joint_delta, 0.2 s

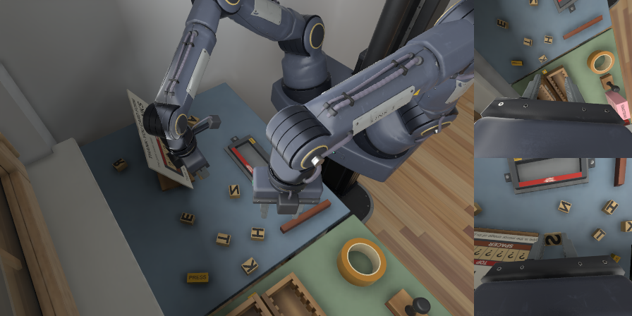R joints -4 54 15 66 -24 82 37, 534 -101 141, -27 5 -96, 19 98 0, 33. L joints -23 34 -15 72 -12 79 60, 534 159 279, 0 0 -100, -73 68 0, 48. Torso joints 504. Base. Camera 791 314 849, -40 -43 -81, -74 67 1

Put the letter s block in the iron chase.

R501470542585433498359467 L502521489517507461545500 T499
